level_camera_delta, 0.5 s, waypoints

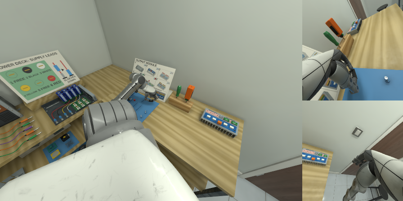R 473 256 106, 0 100 0, 89 0 46, 104, tips 9 -10 133, 25 112 135, 7 113 135, -11 113 131. L -3 592 594, -1 100 0, -100 -1 -1, 16, tips 16 -28 122, 18 -74 124, 7 -48 71, -11 -46 63. Base. Head 63 45. Camera 661, 0 70 71, 100 0 0

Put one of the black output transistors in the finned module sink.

R500500500500500500500 L550477451498458498485t501490497i502510496m500500497r500499498 B500500500
